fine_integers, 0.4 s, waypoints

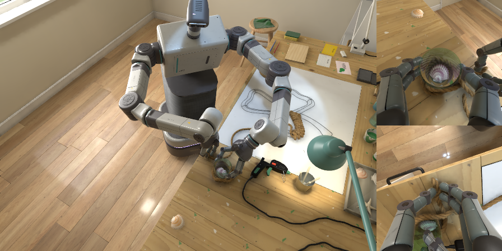R 708 -87 19, 0 0 -100, -50 87 0, 5, tips 0 -14 147, 12 9 148, -12 7 148. L 819 -63 62, 13 -72 -68, -99 -17 0, 66, tips 0 43 145, 12 -39 146, -12 -40 147. Camera 1262 -301 945, -62 14 -77, 26 96 -4
70803,-8655,1914,8063,-30317,22,484,0,-1432,14682,1152,855,14793,-1151,669,14752,81889,-6252,6192,19039,-15993,8284,6556,0,4337,14544,1151,-3893,14642,-1152,-3967,14651

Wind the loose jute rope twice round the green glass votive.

72003,-10458,2333,10813,-29430,23,0,0,-521,14320,1152,163,14466,-1152,17,14461,81893,-6283,6207,19039,-15993,8284,5062,0,2631,14345,1151,-2644,14454,-1152,-2618,14459
